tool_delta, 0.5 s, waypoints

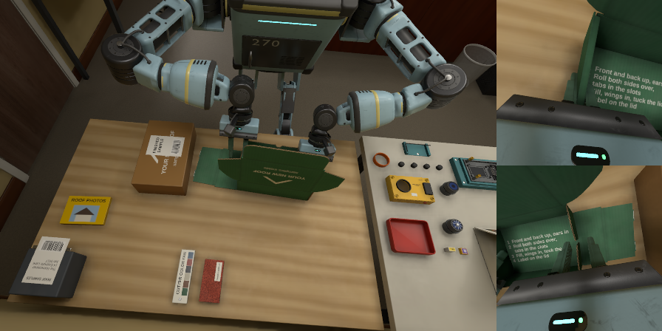R 2 702 422, -3 92 -38, -99 1 11, 30. L 249 777 385, -8 83 -56, -99 0 14, 9. Base. Camera 805, 5 88 47, 100 -5 0

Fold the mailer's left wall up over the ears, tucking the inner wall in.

R506565505499456502470 L500469500500501500496 B500500500
